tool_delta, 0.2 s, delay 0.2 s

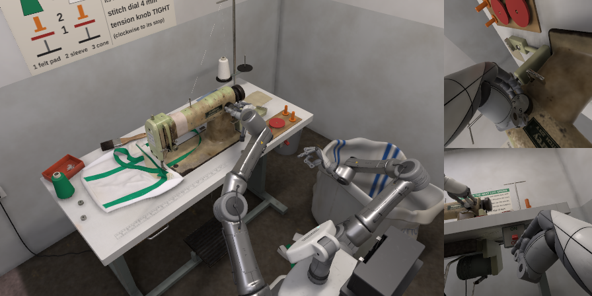R 347 1140 1217, -96 21 16, -5 -75 66, 0, tips 23 48 86, 19 52 134, 7 47 80, -11 44 71. L 8 850 1236, -74 11 67, -66 -33 -68, 38, tips 14 -23 134, 26 -78 135, 6 -78 136, -11 -46 60. Base. Camera 1776, -2 66 75, 100 4 0

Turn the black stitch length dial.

R500500500t500501501i500500500m500500501r500500500 L500500500500500500516t499509500i499490500m500491500r500502505 B500500500
